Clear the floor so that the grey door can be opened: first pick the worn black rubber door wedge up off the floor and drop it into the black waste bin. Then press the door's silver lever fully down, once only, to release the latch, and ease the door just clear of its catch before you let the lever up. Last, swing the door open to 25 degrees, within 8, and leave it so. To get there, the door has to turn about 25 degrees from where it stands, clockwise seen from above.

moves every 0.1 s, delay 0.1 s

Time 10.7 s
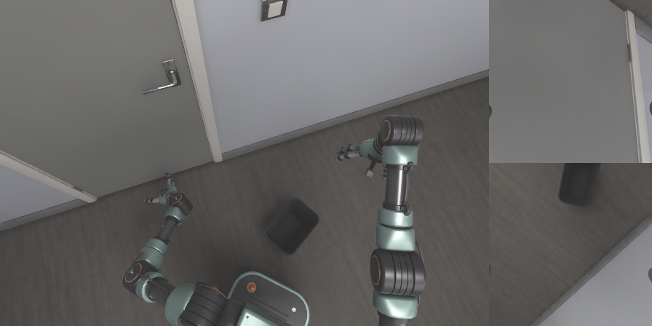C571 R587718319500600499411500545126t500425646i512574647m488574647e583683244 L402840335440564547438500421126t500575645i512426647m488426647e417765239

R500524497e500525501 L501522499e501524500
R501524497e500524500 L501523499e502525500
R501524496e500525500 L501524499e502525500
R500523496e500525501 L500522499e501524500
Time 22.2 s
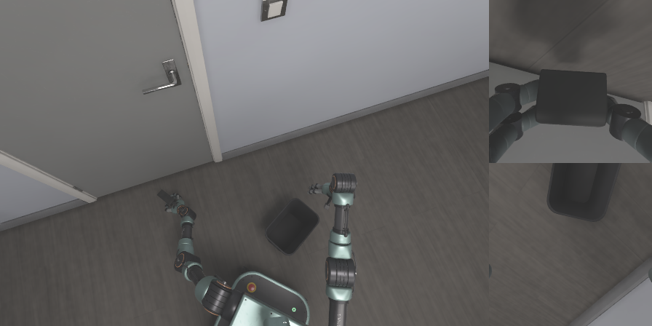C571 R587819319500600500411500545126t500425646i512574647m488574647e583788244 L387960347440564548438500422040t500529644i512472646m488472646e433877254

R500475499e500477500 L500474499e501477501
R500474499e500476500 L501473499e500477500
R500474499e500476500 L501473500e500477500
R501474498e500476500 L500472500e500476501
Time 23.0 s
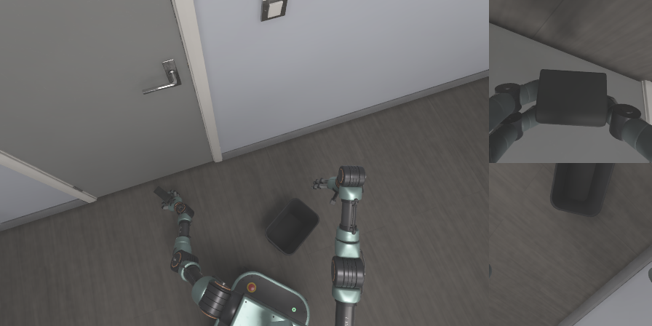C571 R587799319500600500411500545126t500425646i512574647m488574647e583768244 L387940347440564548438500422040t500529644i512472646m488472646e433857254

R501474498e500476500 L500473500e500477501
R501474498e500476500 L500473500e501476501
R500474499e500476500 L500473499e501476501
R500474499e500476500 L500473499e501477501
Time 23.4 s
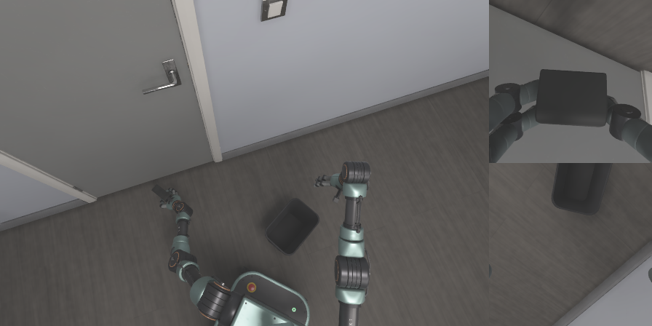C571 R587789319500600500411500545126t500425646i512574647m488574647e583758244 L387929347440564548438500422040t500529644i512472646m488472646e433847254

R500475499e500476500 L500474499e501477501
R501476498e500477500 L500475500e502477502
R501476498e500477500 L501475500e502477502
R501475498e500477500 L501474500e501477501
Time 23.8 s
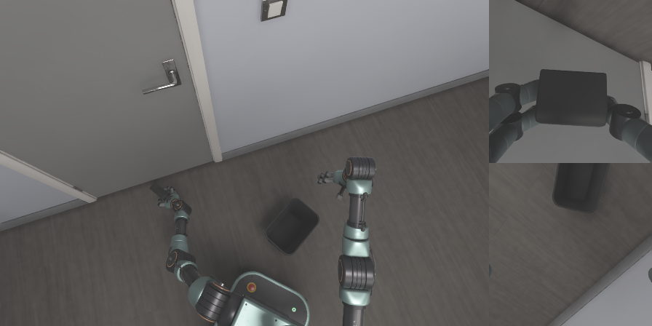C571 R587779319500600500411500545126t500425646i512574647m488574647e583747244 L387919347440564548438500422040t500529644i512472646m488472646e433837254

R500474498e500476500 L501473499e500477500
R500474498e500476500 L500473499e500477500
R500476498e500477500 L500474499e501477501
R500476499e500477500 L500474499e501477501
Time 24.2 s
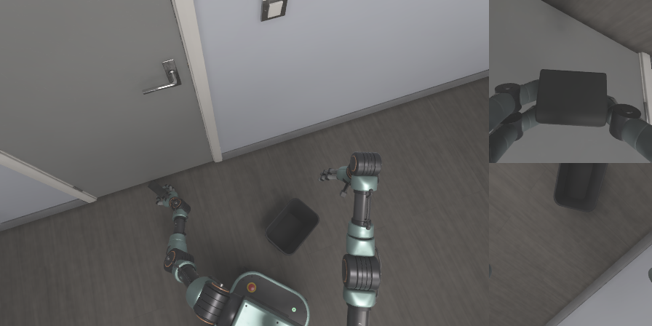C571 R587769319500600500411500545126t500425646i512574647m488574647e583737244 L387909347440564548438500422040t500529644i512472646m488472646e433827254

R500476499e500477500 L500474500e502477502
R501474498e500476500 L500473499e501476501
R501475498e500476500 L501474499e501477501
R501476498e500477500 L501475499e503477502
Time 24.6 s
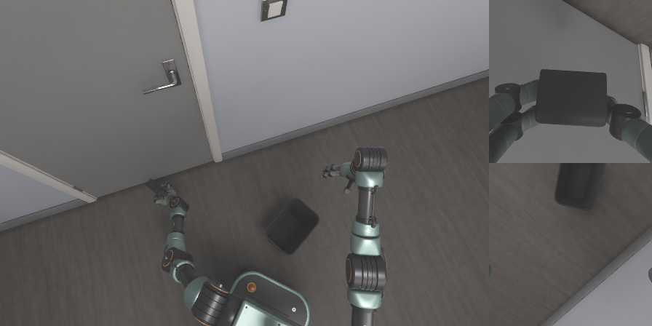C571 R587759319500600500411500545126t500425646i512574647m488574647e583728244 L387900347440564548438500422040t500529644i512472646m488472646e433817254

R500481498e500479501 L500480499e507478506
R500484498e500483501 L500483500e506482505
R501489497e500489500 L500487499e503488503
R501492497e500493500 L500490499e501493501
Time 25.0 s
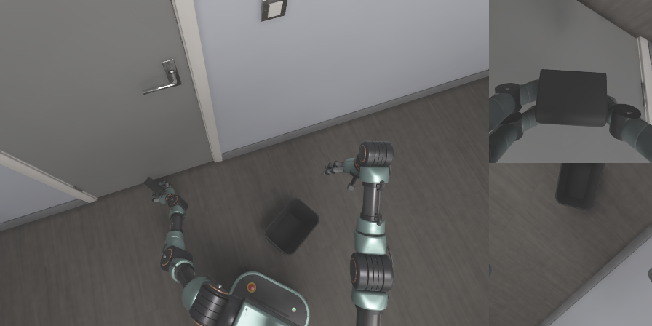C571 R587751319500600500411500545126t500425646i512574647m488574647e583719244 L387892347440564548438501422040t500529644i512472646m488472646e434808255

R501495497
hold
hold
L504497500501500500500
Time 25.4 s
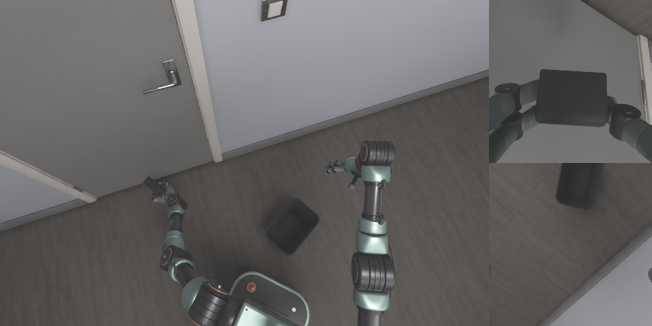C571 R587749319500600500411500545126t500425646i512574647m488574647e583717244 L387890347440564548438500422040t500529644i512472646m488472646e434806255

L509497499502500498500
L518499499503500496500
R500499497 L525499498504500493500
L534499498505501490500
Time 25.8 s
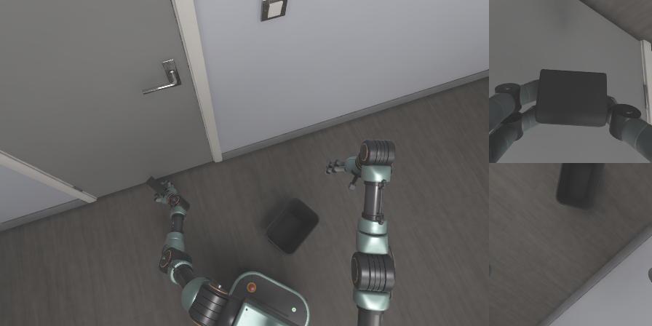C571 R587749319500600500411500545126t500425646i512574647m488574647e583717244 L392890347443565550438505422040t500529644i512472646m488472646e434807253

L541499496506501488500
L548499495507501486500
L551499494507500484500
L554498493507500482500
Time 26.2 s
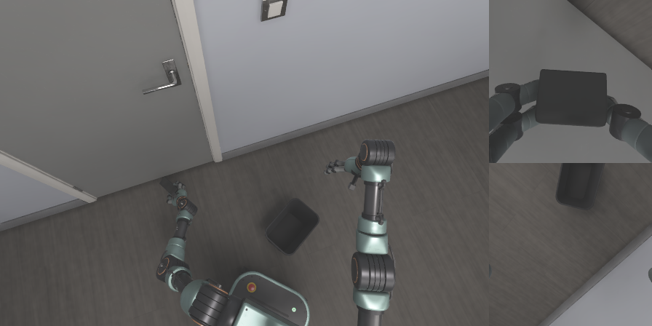C571 R587749319500600500411500545126t500425646i512574647m488574647e583717244 L410891345455570556440523424040t500529644i512472646m488472646e431808246

L553496492506500482500
L552495490505501481500
L551494490504501481500
L550494490504501481500
